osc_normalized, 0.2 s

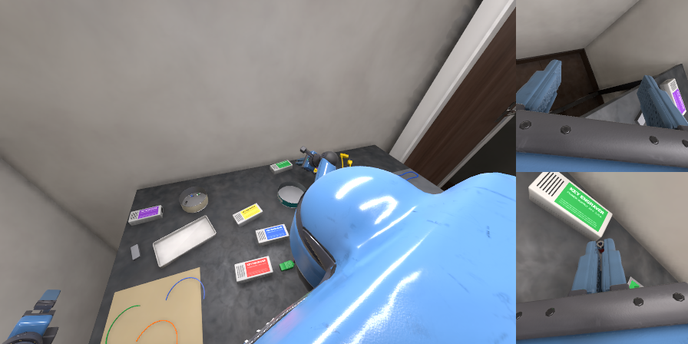R 447 -774 94, 75 -25 -62, 19 -81 56, 8. L 549 263 130, 81 8 -58, 40 -79 45, 94. Base. Head -46 41. Camera 88 -61 694, 52 -54 -66, -72 -69 0

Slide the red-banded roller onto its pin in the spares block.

[-0.106, -0.237, -0.037, 0.215, -0.157, -0.331, 1.00, 0.000, 0.000, 0.000, 0.000, 0.000, 0.000, -1.00, 0.000, 0.000, 0.000, 0.000, 0.000]
